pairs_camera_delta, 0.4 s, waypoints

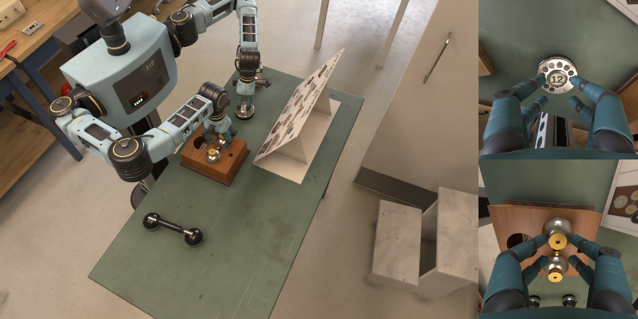R -65 -70 1201, 5 53 85, 92 31 -25, 33, tips 19 -25 131, 19 25 131, -19 24 131, -19 -24 131. L 17 -220 1341, -7 53 85, -5 85 -53, 34, tips 18 25 131, 19 -25 131, -19 -25 131, -19 25 131. Base. Camera 1953, -5 -53 -85

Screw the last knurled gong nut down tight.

R: position x=+17 y=-1 z=+0 rotation rx=-2.8 ry=-30.0 rz=-48.1 grip=-1 thumb thumb_x=+0 thumb_y=+0 thumb_z=+0 index index_x=+0 index_y=+0 index_z=+0 middle middle_x=+0 middle_y=-1 middle_z=-1 ring ring_x=+0 ring_y=+0 ring_z=+0 | L: thumb thumb_x=+0 thumb_y=+0 thumb_z=+0 index index_x=+0 index_y=+0 index_z=+0 middle middle_x=+0 middle_y=+0 middle_z=+0 ring ring_x=+0 ring_y=+0 ring_z=+0 | base forward=+0 left=+0 turn_left=+0.0
